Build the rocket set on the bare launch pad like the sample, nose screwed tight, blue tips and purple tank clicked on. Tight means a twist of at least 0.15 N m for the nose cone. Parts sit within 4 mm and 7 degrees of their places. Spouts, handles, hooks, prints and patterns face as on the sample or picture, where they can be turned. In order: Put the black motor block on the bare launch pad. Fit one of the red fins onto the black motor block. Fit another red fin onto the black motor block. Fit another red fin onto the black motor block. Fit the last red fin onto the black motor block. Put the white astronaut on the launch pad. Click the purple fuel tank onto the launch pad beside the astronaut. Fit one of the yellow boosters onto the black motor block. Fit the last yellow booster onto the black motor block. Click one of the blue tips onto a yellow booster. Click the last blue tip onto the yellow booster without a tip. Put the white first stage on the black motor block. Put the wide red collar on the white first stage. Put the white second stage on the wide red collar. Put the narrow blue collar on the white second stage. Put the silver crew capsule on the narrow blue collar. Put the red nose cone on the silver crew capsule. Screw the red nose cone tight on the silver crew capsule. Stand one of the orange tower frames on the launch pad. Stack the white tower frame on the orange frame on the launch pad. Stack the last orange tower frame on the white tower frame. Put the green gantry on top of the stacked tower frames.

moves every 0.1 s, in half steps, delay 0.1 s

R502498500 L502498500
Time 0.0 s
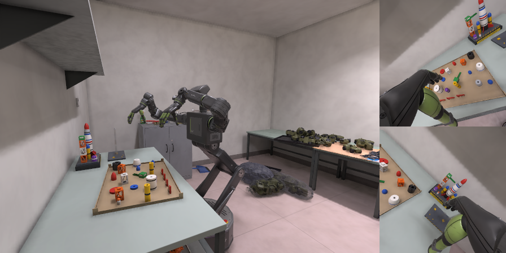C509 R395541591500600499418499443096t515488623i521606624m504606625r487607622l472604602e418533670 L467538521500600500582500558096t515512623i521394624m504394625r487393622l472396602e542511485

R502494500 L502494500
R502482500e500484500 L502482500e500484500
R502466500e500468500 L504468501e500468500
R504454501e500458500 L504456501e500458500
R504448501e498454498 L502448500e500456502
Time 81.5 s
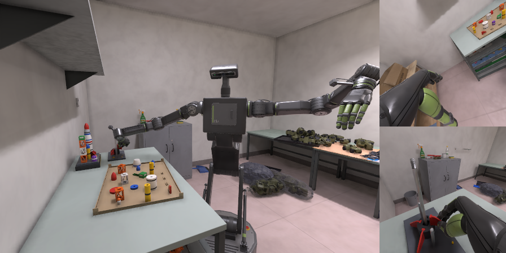C509 R355594595451581533545491589000t515541623i523552625m506553625r490543556l478542551e438546583 L652525414499600500583500556096t515512623i521394624m504394625r487393622l472396602e681509491

hold
R500500500
hold
hold
R502504500
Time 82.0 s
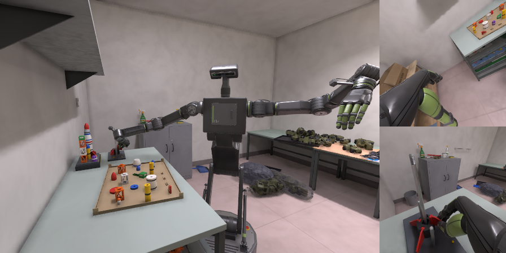C509 R355595595451580533545491589000t515541623i523552625m506553625r490543556l478542551e438547582 L652525414499600500583500556096t515512623i521394624m504394625r487393622l472396602e681509491

R502512500
R500522500
R500528500
R502528500
R502520500
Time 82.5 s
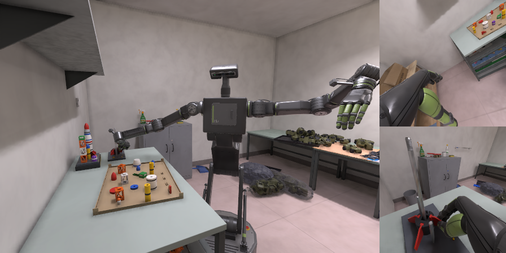C509 R355600595451581533545491589000t515541623i523552625m506553625r490543556l478542551e438549579 L652525414499600500583500556096t515512623i521394624m504394625r487393622l472396602e681509491

R500512500
R500506500
R502502500
hold
hold
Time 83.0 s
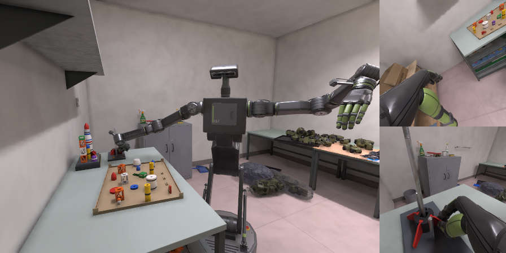C509 R355603595451580533545491589000t515541623i523552625m506553625r490543556l478542551e438550577 L652525414499600500583500556096t515512623i521394624m504394625r487393622l472396602e681509491

Rt505532483i495478488m498480487
Rt501512496i498492497m499493496
Rt500499500i500501500m500501500
Rt500497500i500503500m500503500
Rt500496500i500505500m500505500
Rt500493500i500508499m500507499r500498504l501498502
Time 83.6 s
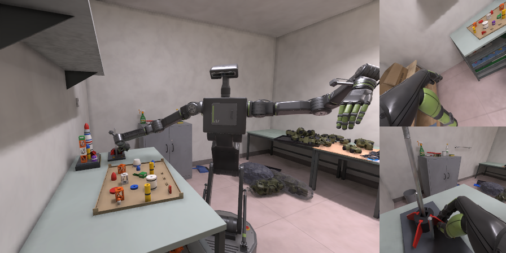C509 R355603595451580533545491589002t515538624i523555626m506556626r490543556l478542551e438550577 L652525414499600500583500556096t515512623i521394624m504394625r487393622l472396602e681509491

R500498502i500506500m500505500r500499504l501498503
Rt500497500m500502500r500498507l500498506
R502494500t500498500i500502500m500502500
R502486498r500500504l500500503
R505478497500498500500r500500502l501500502
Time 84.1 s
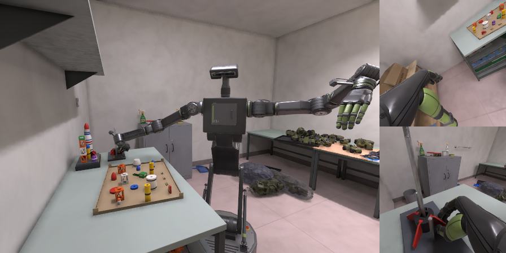C509 R355603595451580533545491589016t515532624i523562625m506562625r490540563l478539557e438550578 L652525414499600500583500556096t515512623i521394624m504394625r487393622l472396602e681509491

R515470485500492500500r500500502
R528466471500486500500
R544468456500478500500r500500501l500500501e521492566
R557474442500470500500
R565480432500466500500 L502500500
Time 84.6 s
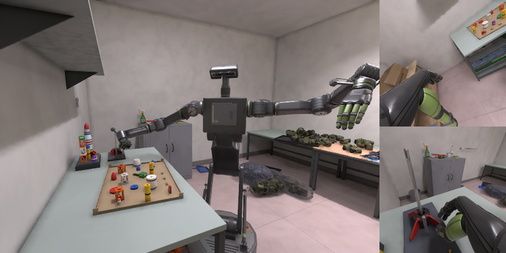C509 R361596588447580528535491593017t515531624i523563625m506563625r490540565l479539559e441548590 L652525414499600500583500556096t515512623i521394624m504394625r487393622l472396602e681509491

R568486428500464500500
R568488426500464500500e522506533
R568490426498464500500e515500526
R566490426498462498500e511500518
R566488426500462498500e508500512
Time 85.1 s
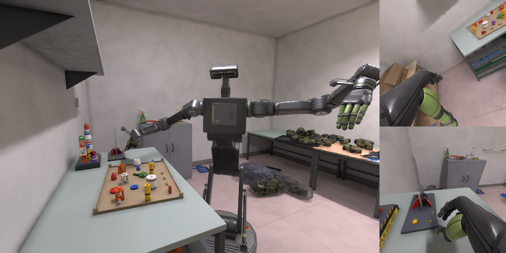C509 R379592568441580508501491600017t515531624i523563625m506563625r490540566l478539560e448550601 L652525414499600500583500556096t515512623i521394624m504394625r487393622l472396602e681509491

R567488424500464500500e501498504
R565490423498464500500e496494499
R562490425498462500500e493494494
R564488427498462500500e488490489
R564490425498464498500e482490480
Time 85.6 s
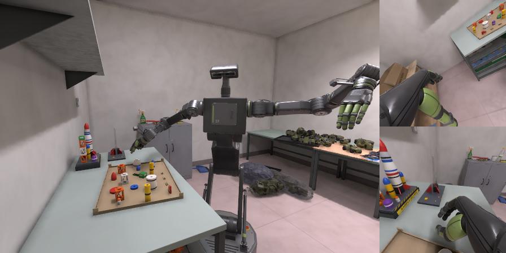C509 R398588546441580487466490594017t515531624i523563625m506563625r490540566l478539560e448549602 L652525414499600500583500556096t515512623i521394624m504394625r487393622l472396602e681509491

R564488425498464498500e479492473
R562488425500462498500e478492469
R562490425500462500500e486508467
R562488425498462500500e495524464
R564488425498462498500e494524460
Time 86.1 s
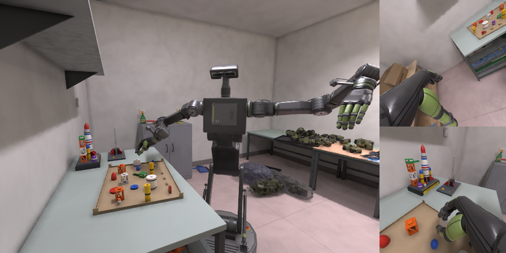C509 R416585524450580468436490576017t515531624i523563625m506563625r490540566l478539560e443548594 L652525414499600500583500556096t515512623i521394624m504394625r487393622l472396602e681509491

R564488427498464498500e493520454
R562490427498464498500
R562494425500462500500
R562496425500462500500
R562498425498462498500
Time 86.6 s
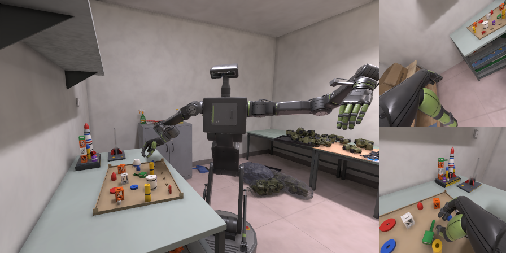C509 R434583503464581453414491549017t515531624i523563625m506563625r490540566l478539560e442555581 L652525414499600500583500556096t515512623i521394624m504394625r487393622l472396602e681509491

R560504425498462498500e510530451
R560508427498464500500e510526453
R562510427500464500500
R562512427500462498500
R560514425498462498500
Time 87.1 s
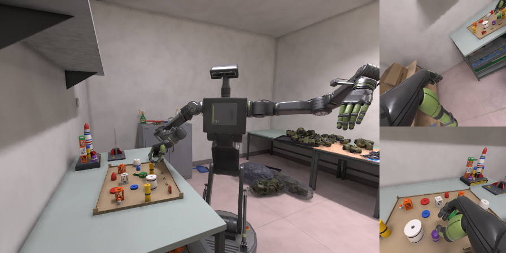C509 R452584481483581444402491517017t515531624i523563625m506563625r490540566l478539560e446565567 L652525414499600500583500556096t515512623i521394624m504394625r487393622l472396602e681509491

R558520426498464498500
R557526430500466498500e516516460
R551530441500470500500e513510466
R541530451498474500500
R528524465498482498500
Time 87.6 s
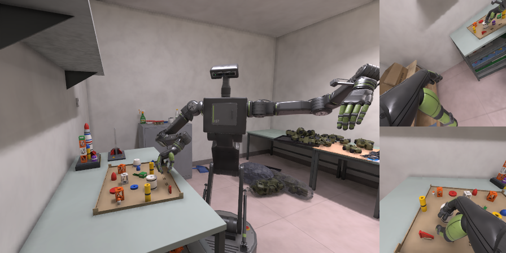C509 R470592459504581442402491481017t515531624i523563625m506563625r490540566l478539560e452571554 L652525413499600500583500556096t515512623i521394624m504394625r487393622l472396602e681509491

R516516481500488498500
R507508493
R500502500
hold
hold
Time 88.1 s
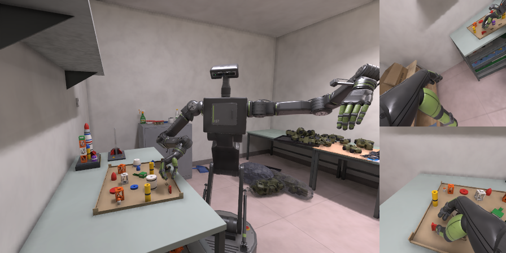C509 R474595455509581443404492474017t515531624i523563625m506563625r490540566l478539560e453572553 L652525414499600500583500556096t515512623i521394624m504394625r487393622l472396602e681509491

hold
hold
R497498504
hold
R497498504
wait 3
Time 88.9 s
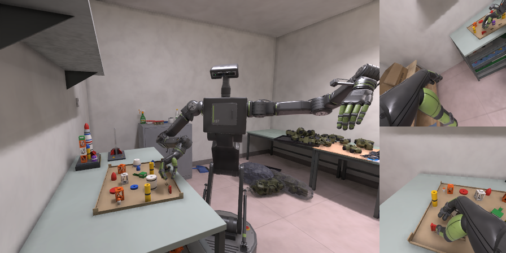C509 R474595455509581443404492474017t515531624i523563625m506563625r490540566l478539560e453572553 L652525414499600500583500556096t515512623i521394624m504394625r487393622l472396602e681509491

R500504502
R500512502
R500526502
R500536502
R500540502
R499536504
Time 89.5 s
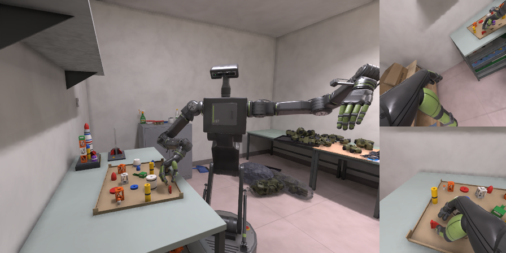C509 R474601455509581443404492474017t515531624i523563625m506563625r490540566l478539560e454573555 L652525414499600500583500556096t515512623i521394624m504394625r487393622l472396602e681509491

R497524504
R498512502
R500504502
R500500502
Re495496497
